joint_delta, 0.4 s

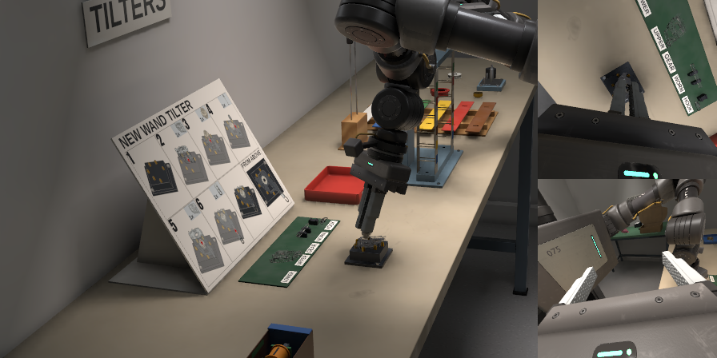R joints 65 39 -40 117 -48 49 -100, 376 -72 355, -50 86 -7, 87 50 0, 110. L joints 111 16 -126 119 -72 -6 60, 490 224 65, 21 27 -94, 79 -61 0, 8. Torso joints 717. Base. Camera -24 1592 672, 43 -84 -33, -90 -44 -6

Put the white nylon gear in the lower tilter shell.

R500500500501500500501500 L482497494494503483501498 B500500500
